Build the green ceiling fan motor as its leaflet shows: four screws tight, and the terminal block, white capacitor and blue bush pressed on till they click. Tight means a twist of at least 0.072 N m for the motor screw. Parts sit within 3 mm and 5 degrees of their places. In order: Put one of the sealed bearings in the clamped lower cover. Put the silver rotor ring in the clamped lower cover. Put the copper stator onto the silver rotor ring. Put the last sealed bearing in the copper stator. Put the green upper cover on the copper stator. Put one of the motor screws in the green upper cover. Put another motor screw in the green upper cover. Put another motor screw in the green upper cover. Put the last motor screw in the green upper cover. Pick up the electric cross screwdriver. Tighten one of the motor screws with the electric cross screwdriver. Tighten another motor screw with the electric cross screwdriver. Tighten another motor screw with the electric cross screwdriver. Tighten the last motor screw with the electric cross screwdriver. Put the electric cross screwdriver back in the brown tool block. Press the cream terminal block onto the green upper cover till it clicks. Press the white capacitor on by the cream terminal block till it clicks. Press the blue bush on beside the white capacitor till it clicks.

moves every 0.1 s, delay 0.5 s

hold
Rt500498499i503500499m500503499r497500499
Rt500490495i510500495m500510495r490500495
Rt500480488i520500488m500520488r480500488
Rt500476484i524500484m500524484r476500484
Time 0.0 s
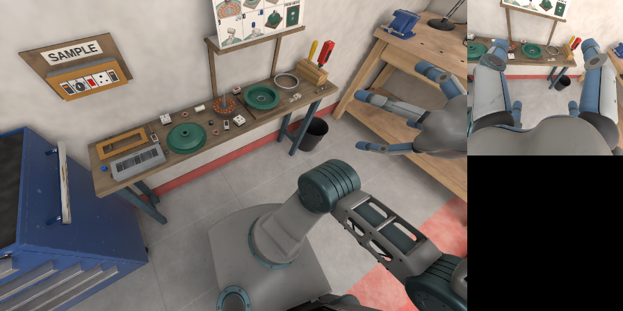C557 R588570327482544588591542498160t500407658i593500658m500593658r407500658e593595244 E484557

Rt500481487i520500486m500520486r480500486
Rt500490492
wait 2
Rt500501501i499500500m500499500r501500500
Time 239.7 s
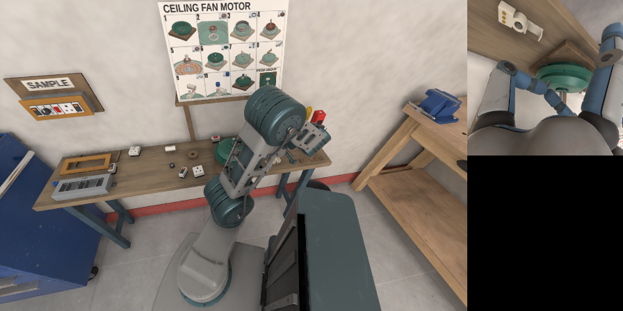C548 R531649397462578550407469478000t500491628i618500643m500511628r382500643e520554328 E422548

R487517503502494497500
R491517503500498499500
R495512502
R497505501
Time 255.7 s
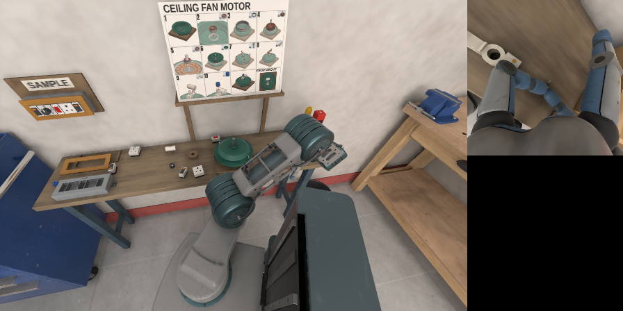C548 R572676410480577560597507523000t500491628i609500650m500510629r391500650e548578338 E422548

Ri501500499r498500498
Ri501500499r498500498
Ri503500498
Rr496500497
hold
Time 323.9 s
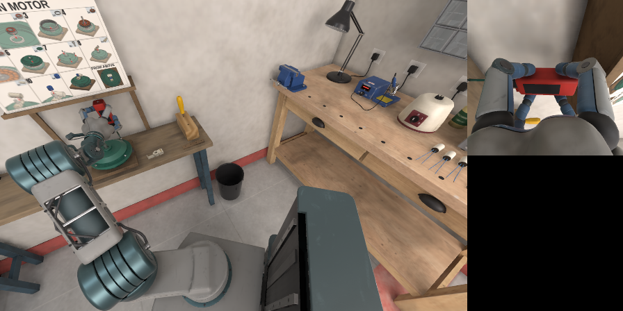C548 R355618423475500597569430518057t500462657i539500656m500538656r460500657e400577313 E422548

R499510499i454496472r545496476
Rt500528488i454496473r545496476
Ri454496473m500456475r545496476
Rt500529487i454496472r545496476
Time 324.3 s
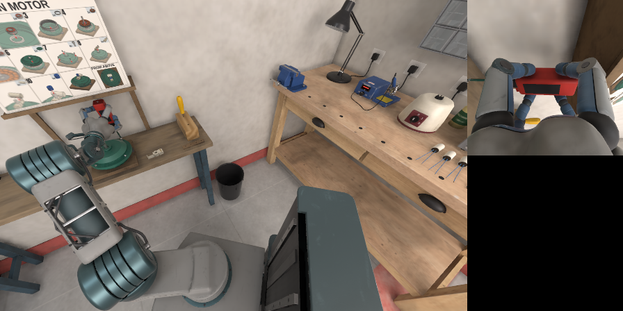C548 R355618423475500597569430518057t500462657i539500656m500538656r460500657e401577313 E422548

Rt500528488i454496472r545496476
R500509499t500529488i454496473r545496476
Ri454496473r545496476
Rt500529487i454496472r545496476
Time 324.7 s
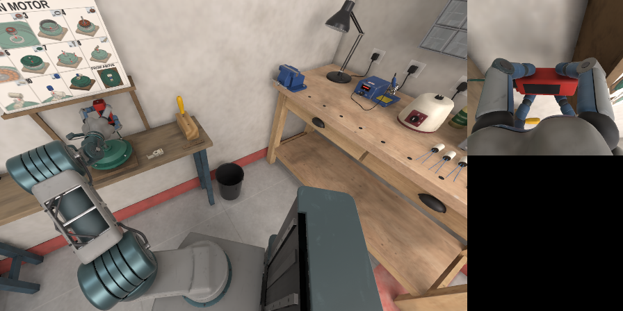C548 R355618423475500597569430518057t500462657i539500656m500538656r460500657e400577313 E422548

Rt500529488i454496473r545496476
Rt500529487i454496472r545496476
R499510498i454496473r545496476
Ri454496472r545496476
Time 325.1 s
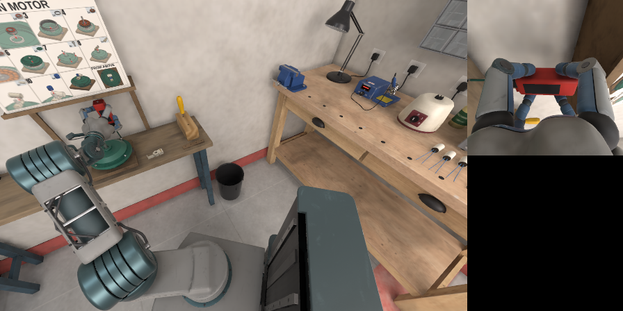C548 R355618423475500597569430518057t500462657i539500656m500538656r460500657e400577313 E422548

Ri454496472r545496476
R499505498t500529488i454496473r545496476
R499506500t500528488i454496473r545496476
R500507500i454496472r545495476
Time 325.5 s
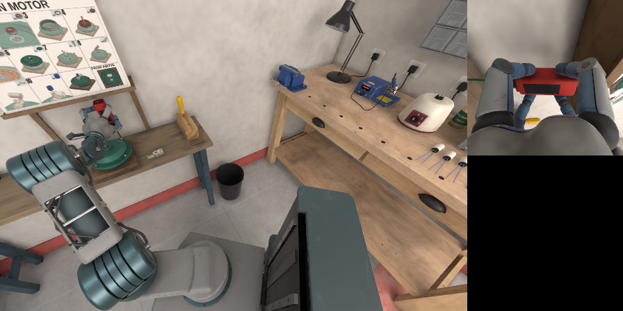C548 R355618423475500597569430518057t500462657i539500656m500538656r460500657e400577313 E422548

Ri454496472r545495476
R499508500i454496473r545495476
Ri454496473r545495476
Ri454496472r545495476
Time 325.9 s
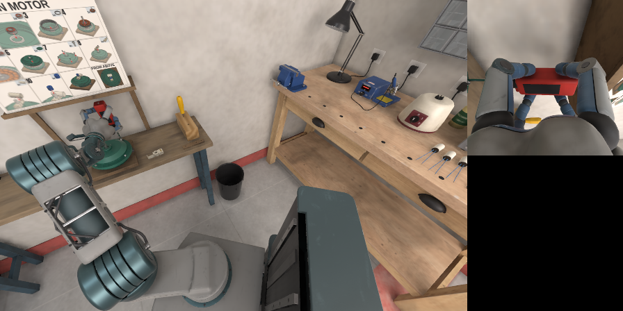C548 R355620423475502597568429519057t500462657i539500656m500538656r460500657e400577312 E422548

Ri454496472r545495476
Ri454496472r545495476
Ri454496472r545495476
R499508500i454496472r545495476
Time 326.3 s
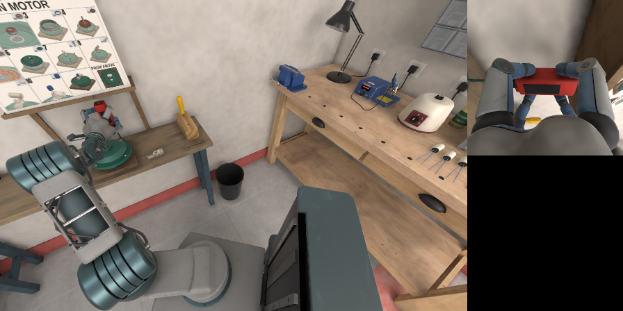C548 R355620423475502597568429519057t500462657i539500656m500538656r460500657e400577313 E422548

Ri454496472r545495476
Ri454496472r545495476
Ri454496472r545495476
Ri454496472r545495476
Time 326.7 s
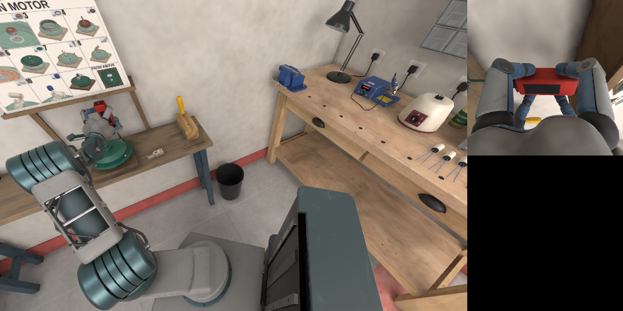C548 R355620423475502597568429519057t500462657i539500656m500538656r460500657e400577313 E422548

Ri454496472r545495476
Ri454496472r545495476
R498509500i454496472r545495476
Ri454496472r545495476
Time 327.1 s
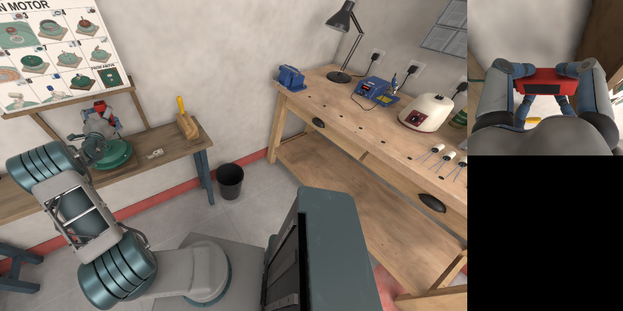C548 R355620423475502597568429519057t500462657i539500656m500538656r460500657e400577313 E422548

Ri454496472r545495476
Ri454496472r545495476
Ri454496472r545495476
Ri454496472r545495476
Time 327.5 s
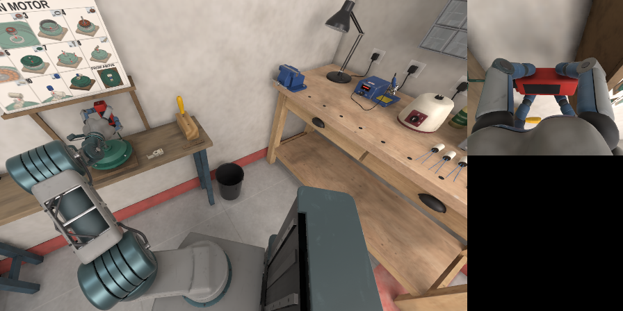C548 R355620423475502597568429519057t500462657i539500656m500538656r460500657e400577313 E422548

Ri454496472r545495476
Ri454496472r545495476
R499508500i454496473r545495476
R499504500i454496473r545495476
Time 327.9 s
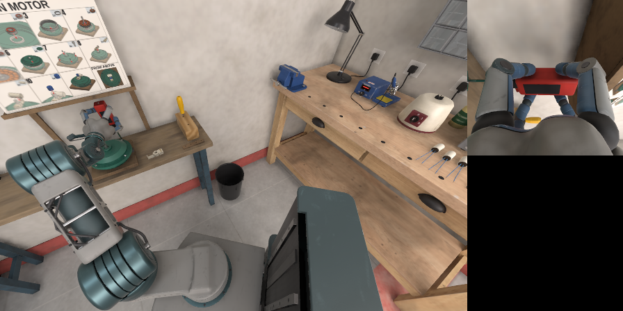C548 R355620423475502597568429519057t500462657i539500656m500538656r460500657e400577313 E422548

R499499500i454496473r545495476
R498494500t500529487i454496472m501457475r545495476
R499490499i454496473r545495476
R500487499i454496472r545495476
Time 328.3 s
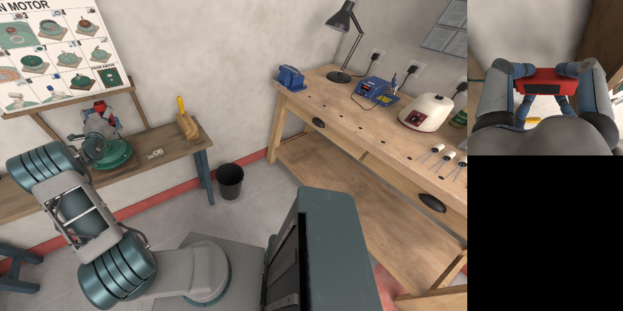C548 R355620423475502597568429519057t500462657i539500656m500538656r460500657e400577313 E422548

R500489500t500529488i454496473r545495476
R500493501i454496473r545495476
Ri454496473r545495476
Ri454496473r545495476
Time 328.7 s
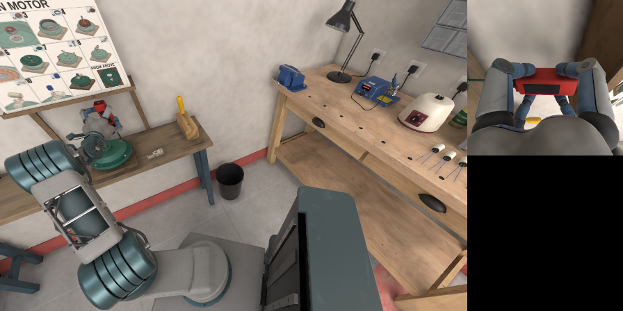C548 R355619422475503597568429520057t500462657i539500656m500538656r460500657e401576312 E422548

Ri454496473m501457476r545495476
Ri454496473r545495476
Ri454496473r545495476
Ri454496473r545495476
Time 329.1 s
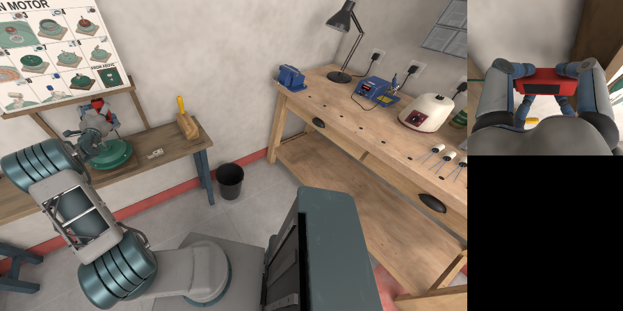C548 R355615422475503597568430520057t500462657i539500656m500538656r460500657e402574311 E422548

Ri454496473r545495476
Ri454496473r545495476
Ri454495473r545495476
Ri454495473r545495476
R501499499i454495473r545495476
R502500497i454495473r545495476
R503501495i454495473r545495476
R503502495i454495473r545495476
R502502497i454495473r545495476
Ri454495473r545495476
Ri454495473r545495476
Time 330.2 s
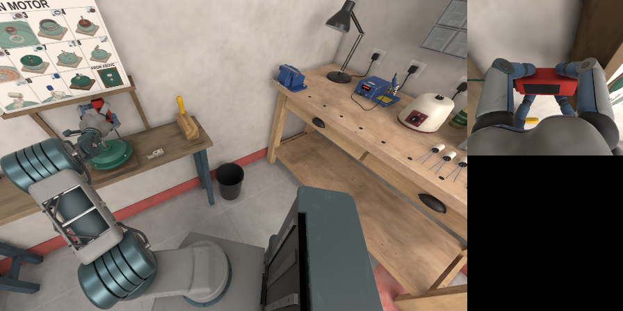C548 R355615422475503597568430520057t500462657i539500656m500538656r460500657e402573311 E422548

Ri454495473r545495476
Ri454495473r545495476
Rt500529487i454495472r545495476
Ri454495472r545495475
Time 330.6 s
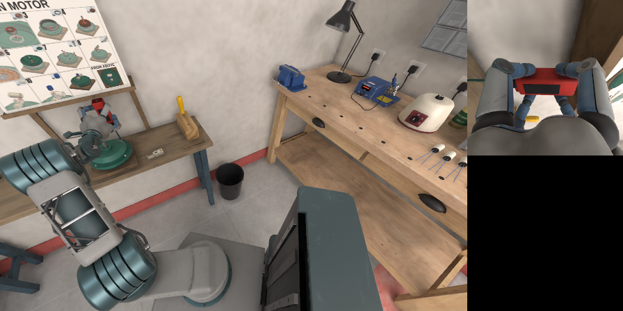C548 R356616421475503597568430520057t500462657i539500656m500538656r460500657e403573310 E422548

Ri454495472r545495475
Ri454495473r545495476
Ri454495473r545495476
Ri454495473r545495476
Ri454495472r545495475
R500500500i454495472r545495475
R500501500i454495473r545495476
R500502500i454495473r545495476
R500502499i454495473r545495476
R500501499i454495473r545495476
R500501499i454495473r545495476
R500501500i454495473r545495476
R500502500i454495473r545495476
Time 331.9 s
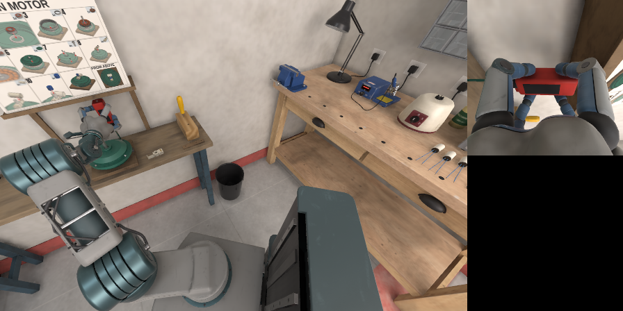C548 R356616421475503597568430520057t500462657i539500656m500538656r460500657e403573310 E422548

Ri454495473r545495476
Ri454495473r545495476
Ri454495473r545495476
Ri454495473r545495476
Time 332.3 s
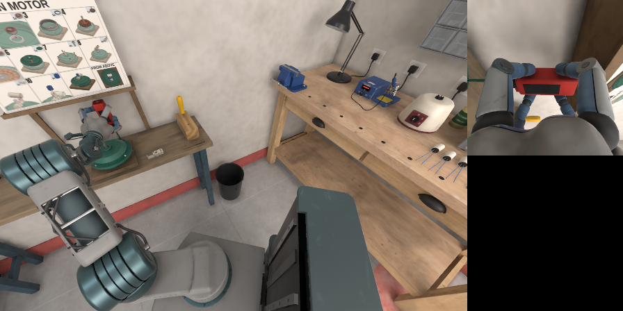C548 R356617421475503597568430520057t500462657i539500656m500538656r460500657e402574310 E422548

Ri454495473r545495476
Ri454495472r545495475
R500500501i454495472r545495475
Ri454495473r545495476
R499499502i454495473m501458477r545495476
R499499502t500528488i454495473r545495476
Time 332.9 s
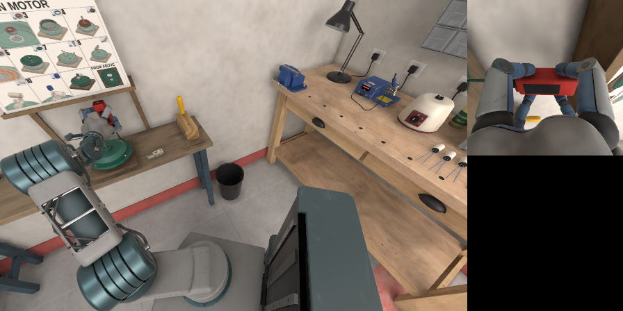C548 R356618421475503597568429520057t500462657i539500656m500538656r460500657e402574310 E422548

R499499502i454495473r545495476
R499500502i454495473r545495476
Ri454495473m501458477r545495476
Ri454495473m501458477r545495476
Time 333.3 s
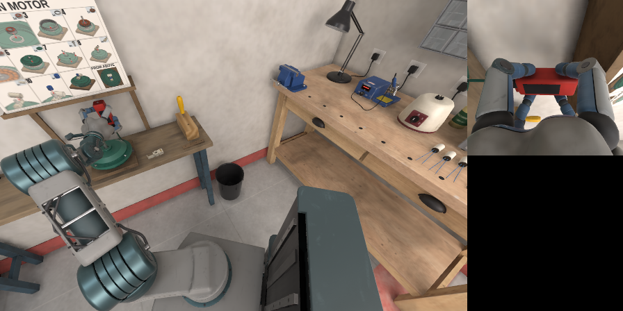C548 R356618421475503597568429520057t500462657i539500656m500538656r460500657e402575311 E422548

R500499501i454495473m501458477r545495476
Ri454495473m501458477r545495476
Ri454495473m501458477r545495476
R500500500i454495473m501458477r545495476
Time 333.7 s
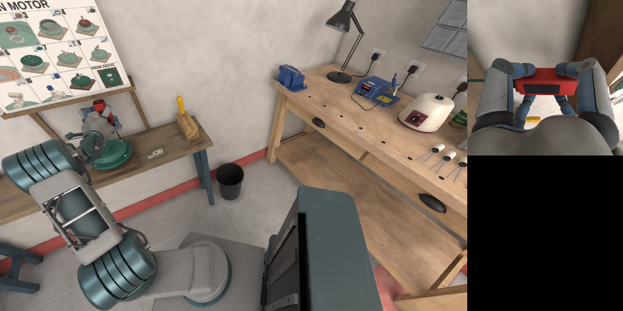C548 R356618422475504597568429520057t500462657i539500656m500538656r460500657e402575311 E422548

Ri454495473m501458477r545495476
Ri454495473m501458477r545495476
Ri454495473m501458477r545495476
Ri454495473m501458477r545495476
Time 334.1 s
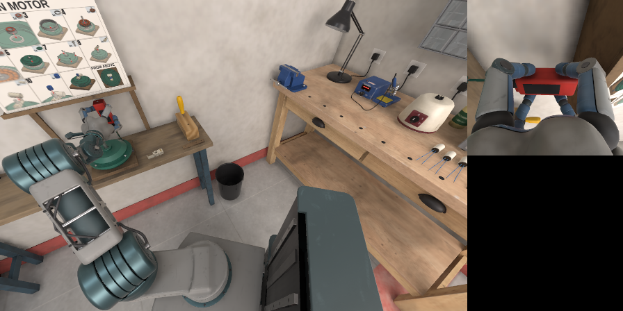C548 R356618422475504597568430520057t500462657i539500656m500538656r460500657e402575311 E422548

Ri454495473m501458477r545495476
R501498500i454495473m501458477r545495476
Ri454495473m501458477r545495476
Ri454495473m501458477r545495476
Ri454495473m501458477r545495476
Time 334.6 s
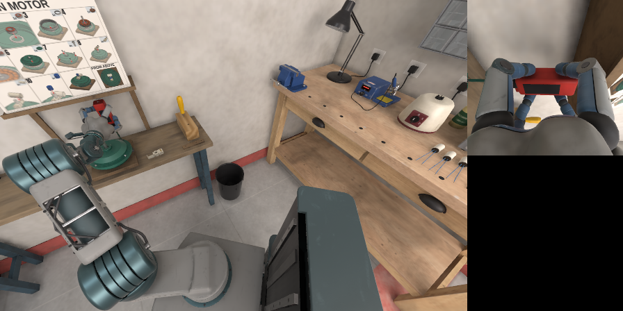C548 R356618422475504597568430520057t500462657i539500656m500538656r460500657e402575311 E422548

Ri454495473m501458477r545495476
Ri454495473m501458477r545495476
R500502500i454495473m501458477r545495476
R500504500i454495473m501458477r545495476
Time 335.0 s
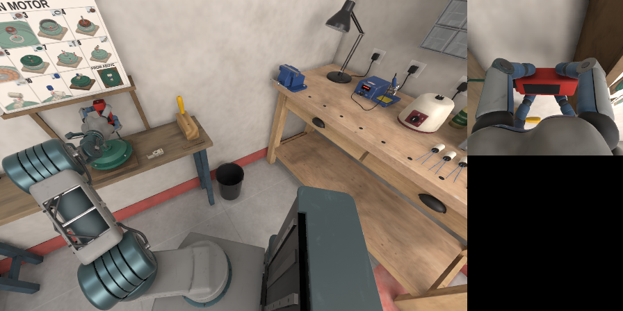C548 R356618422475503597568430520057t500462657i539500656m500538656r460500657e402575311 E422548

R500506500i454495473m501458477r545495476
R500507500i454495473m501458477r545495476
Ri453495472m501458477r545495476
R500507501i453495472m501458477r545495476
R500508501i453495472m501458477r545495476
Ri453495472m501458477r545495476
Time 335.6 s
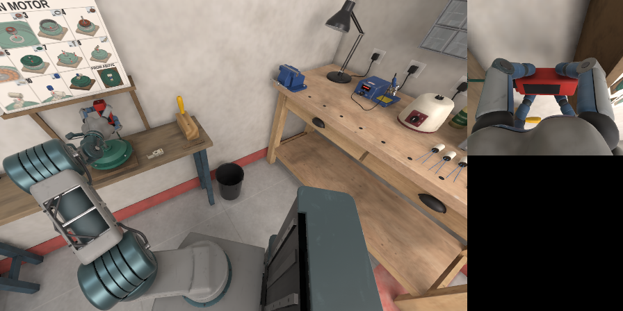C548 R356618422475503597568430520057t500462657i539500656m500538656r460500657e402575312 E422548

Ri453495472m501458477r545495476
Ri453495472m501458477r545495476
Ri453495472m501458477r545495476
Ri453495472m501458477r545495476
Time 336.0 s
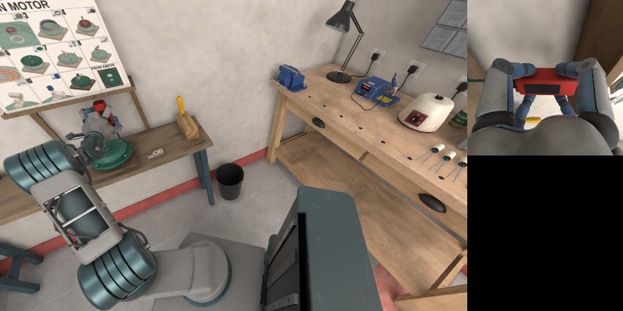C548 R356618422475503597568430520057t500462657i539500656m500538656r461500657e401575312 E422548

Ri453495472m501458477r545495476
Ri453495472m501458477r545495476
Ri453495472m501458477r545495476
Ri453495472m501458477r545495476
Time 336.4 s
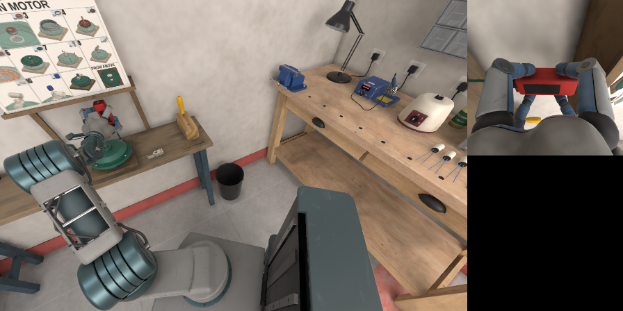C548 R356618422475503597568430520057t500462657i539500656m500538656r461500657e401576312 E422548

Ri453495472m501458477r545495476
Ri453495472m501458477r545495476
Ri453495472m501458477r545495476
Ri453495472m501458477r545495476
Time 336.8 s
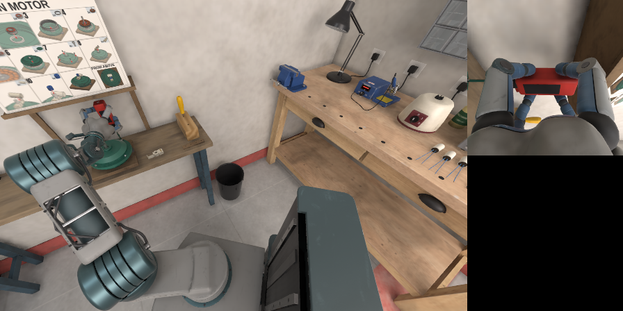C548 R356619422475503597568430520057t500462657i539500656m500538656r461500657e401576312 E422548

Ri453495472m501458477r545495476
R500507501i454495472m501458477r545495476
R501508501i454495473r545495476
Ri453495472m501458477r545495476
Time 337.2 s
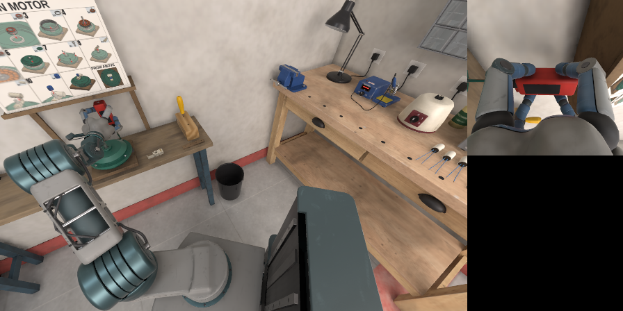C548 R356619422475503597568430520057t500462657i539500656m500538656r461500657e401576312 E422548

Ri453495472m501458477r545495476
Ri453495472m501458478r545495476
Ri453495472m501458478r545495476
Ri453495472m501458478r545495476
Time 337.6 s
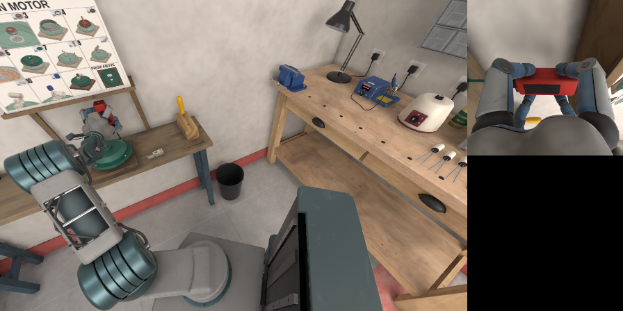C548 R356619422475503597568430520057t500462657i539500656m500538656r460500657e401576312 E422548

Ri453495472m501458477r545495476
R500508501i453495472m501458477r545495476
Ri453495472m501458477r545495476
Ri453495472m501458477r545495476
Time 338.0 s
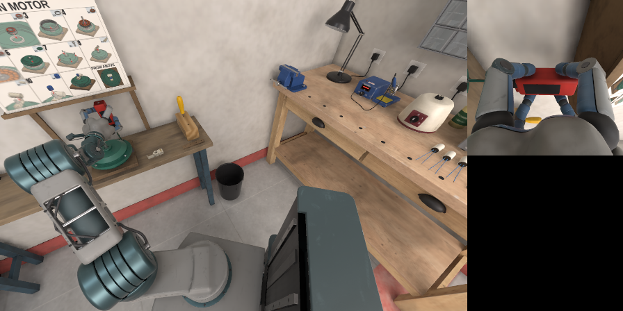C548 R356619422475503597569430520057t500462657i539500656m500538656r461500657e401576312 E422548

Ri453495472m501458477r545495476
Ri453495472m501458477r545495476
Ri453495472m501458477r545495476
Ri453495472m501458477r545495476
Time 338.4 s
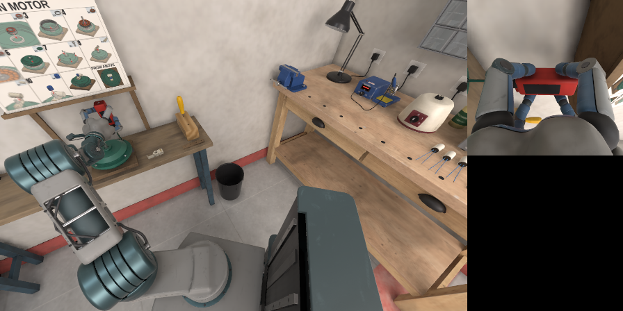C548 R356619422475502597569430520057t500462657i539500656m500539656r461500657e401576312 E422548

Ri453495472m501458478r545495476
R500508501i453495472m501458478r545495476
Ri453495472m501458478r545495476
Ri453495472m501458477r545495476
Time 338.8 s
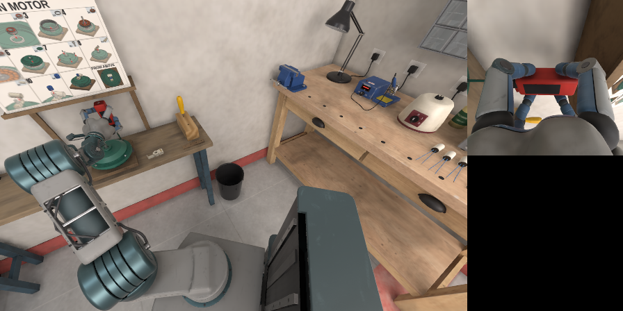C548 R356619422475503597569430520057t500462657i539500656m500539656r460500657e401576312 E422548

Ri453495472m501458477r545495476
Ri454495473m501458477r545495476
Ri453495472m501457477r545495475
Ri453495472m501457477r545495475
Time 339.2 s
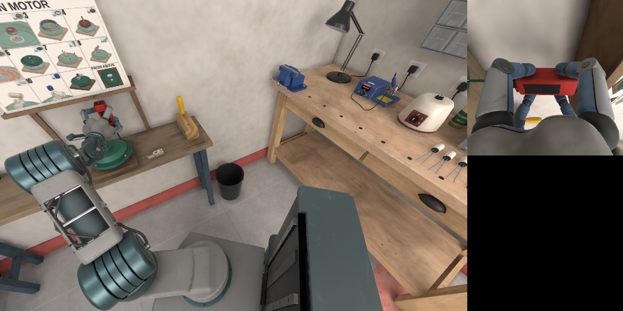C548 R356619422475502597569430520057t500462656i539500656m500539656r460500657e401576312 E422548

Ri453495472m501457477r545495475
Ri453495472m501457477r545495475
Ri453495472m501457477r545495475
Ri453495472m501457477r545495475
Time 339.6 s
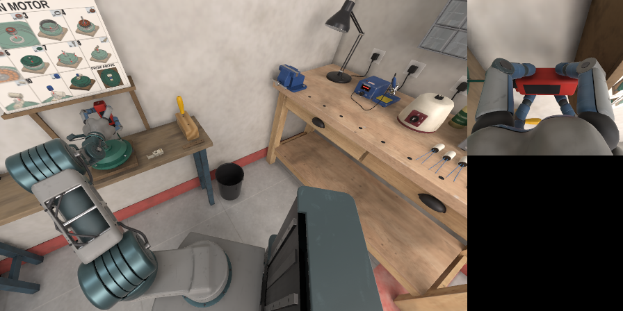C548 R355619422473502596568430521057t500463656i539500656m500539656r460500657e401576313 E422548

R501508501i453495472m501457477r545495475
Ri453495472m501457477r545495475
Ri453495472m501457477r545495475
Ri453495472r545495475
Ri453495472r545495475
Ri453495472r545495475
Ri453495472m501457476r545495475
R500507501i453495472m501457476r545495475
R501503501499499499500i453495472m501457476r545495475
R501500501499497499500i453495472m501457476r545495475
R502498501500497500500i454495472r545495475
R501496501i454495472m501458477r545495475
R501494501i454495472m501458477r545495475
R501492500i454495473m501458477r545495475
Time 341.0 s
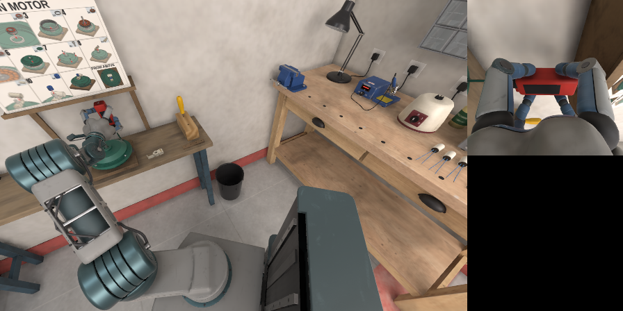C548 R356619422473502596568430521057t500463656i539500656m500539656r460500657e401576313 E422548

Ri454495473m501458477r545495475
Ri454495473m501458477r545495475
Ri454495473m501458477r545495475
Ri454495473m501458477r545495475
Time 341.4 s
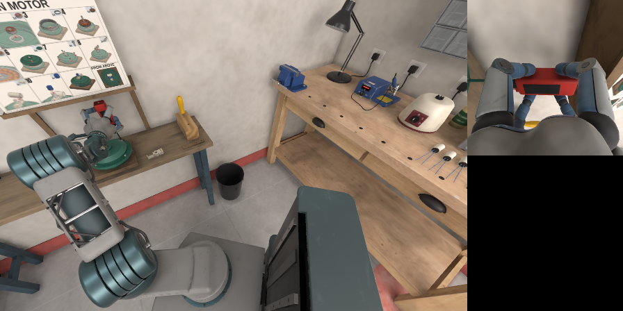C548 R356619422470503595567430524057t500463656i539500656m500539656r460500657e404573313 E422548

Ri454495473m501458477r545495475
R501496501500502500500i454495473m501458477r545495475
R503491503500505500500i454495473m501458477r545495475
R516490508500505500500i454495473m501458477r545495475
R534493515i454495473m501458477r545495475
R549495521i454495473m501458477r545495475
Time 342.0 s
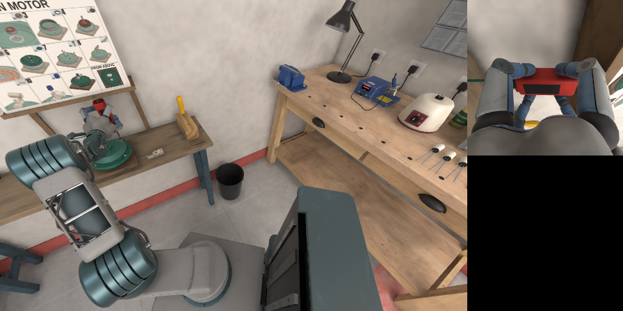C548 R356617422470503595567429523057t500463656i539500656m500539656r460500657e404573312 E422548

R552496520i454495473m501458477r545495475
R552496517i454495473m501458477r545495475
R554495516i454495473m501458477r545495475
R555495516i454495473m501458477r545495475
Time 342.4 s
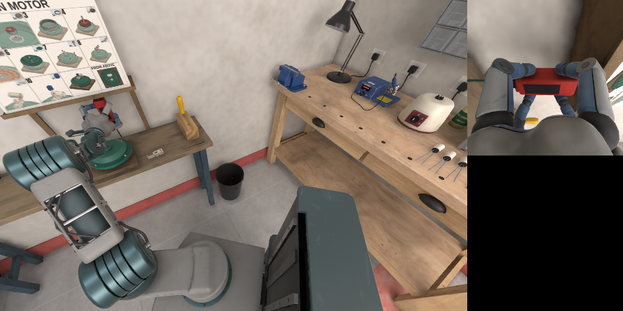C548 R358615423474503597568429520057t500463656i539500656m500539656r460500657e405572312 E422548

R553495515i454495473m501458477r545495475
R553496515i454495473m501458477r545495475
R554496516i454495473m501458477r545495475
R554496516i454495473m501458477r545495475
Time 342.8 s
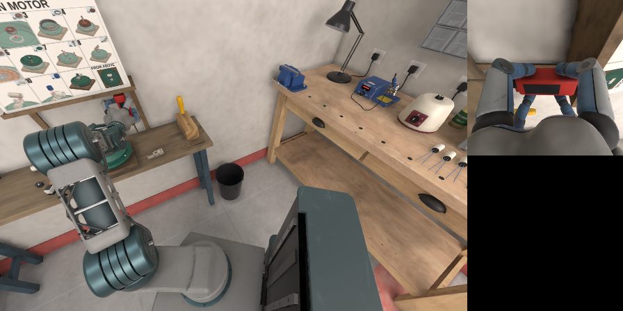C548 R379613431475503597568429520057t500463656i539500656m500539656r460500657e416566317 E422548

R553497516i454495473m501458477r545495475
R552498516i454495473m501458477r545495475
R550499517i454495473m501458477r545495475
R542502516i454495473m501458477r545495475
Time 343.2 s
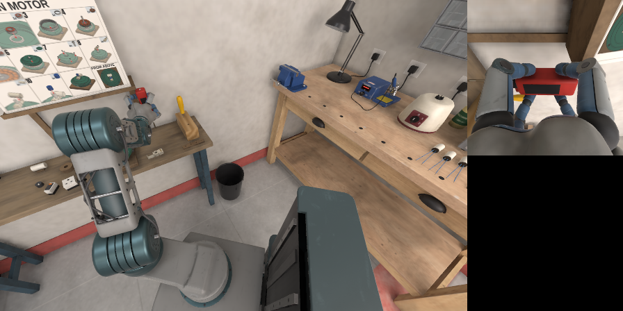C548 R401612437475503597568429520057t500463656i539500656m500539656r460500657e430560323 E422548

R530506515i454495473m501458477r545495475
R519508512i454495473m501458477r545495475
R511506508i454495473m501458477r545495475
R506503504i454495473m501458477r545495475
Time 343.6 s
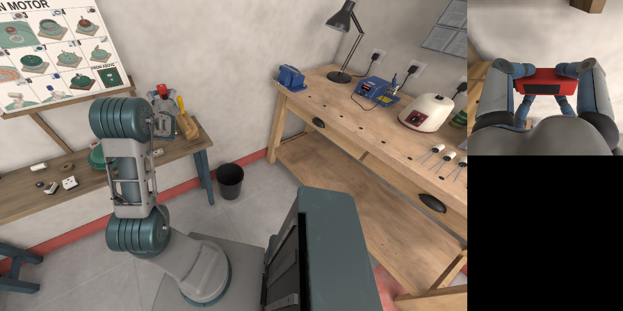C548 R423611444476503597568429520057t500463656i539500656m500538656r460500657e444559331 E422548

Ri454495473m501458477r545495475
Ri454495473m501458477r545495475
Ri454495473m501458477r545495475
Ri454495473m501458477r545495475
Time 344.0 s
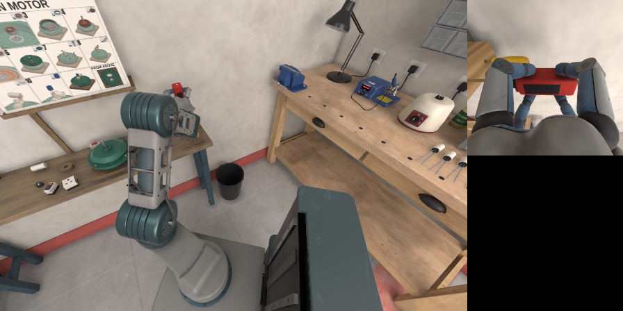C548 R436613450475503597568429520057t500463656i539500656m500538656r460500657e454561339 E422548

Ri454495473m501458477r545495475
Ri454495473m501458477r545495475
Ri454495473m501458477r545495475
Ri454495473m501458477r545495475
R500500499i454495473m501458477r545495475
R500502499i454495473m501458477r545495475
R500504499i454495473m501458477r545495475
R500505500i454495473m501458477r545495475
R500505500i454495473m501458477r545495475
R500505500i454495473m501458477r545495475
